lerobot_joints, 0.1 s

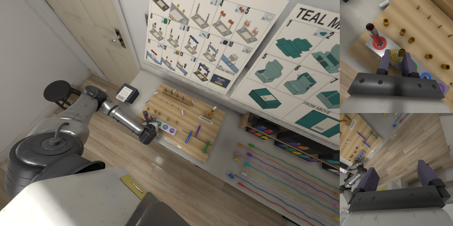R joints 114 73 -72 130 -55 115 -90, 300 -330 596, 0 0 -100, -39 -92 0, 94. L joints 34 48 -99 122 -7 -100 128, 315 268 73, 55 43 -71, 61 -79 0, 30. Torso joints 550. Base. Head 37 69. Camera 205 34 813, 29 22 -93, 60 -80 0
{"right_j1.pos": 114.5, "right_j2.pos": 72.8, "right_j3.pos": -71.9, "right_j4.pos": 130.2, "right_j5.pos": -55.0, "right_j6.pos": 115.3, "right_j7.pos": -90.2, "right_grip.pos": 100, "left_j1.pos": 34.5, "left_j2.pos": 48.5, "left_j3.pos": -99.1, "left_j4.pos": 122.0, "left_j5.pos": -6.7, "left_j6.pos": -99.8, "left_j7.pos": 127.7, "left_grip.pos": 32, "t1.pos": 549.9, "forward.pos": 0.0, "left.pos": 0.0, "turn_left.pos": 0.0, "pan.pos": 37.0, "tilt.pos": 68.8}

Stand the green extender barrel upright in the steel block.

{"right_j1.pos": 114.5, "right_j2.pos": 72.7, "right_j3.pos": -71.8, "right_j4.pos": 130.2, "right_j5.pos": -54.9, "right_j6.pos": 115.3, "right_j7.pos": -90.2, "right_grip.pos": 100, "left_j1.pos": 35.4, "left_j2.pos": 48.5, "left_j3.pos": -100.1, "left_j4.pos": 125.0, "left_j5.pos": -6.2, "left_j6.pos": -102.7, "left_j7.pos": 127.9, "left_grip.pos": 32, "t1.pos": 549.4, "forward.pos": 0.0, "left.pos": -0.2, "turn_left.pos": 0.0, "pan.pos": 36.9, "tilt.pos": 68.8}
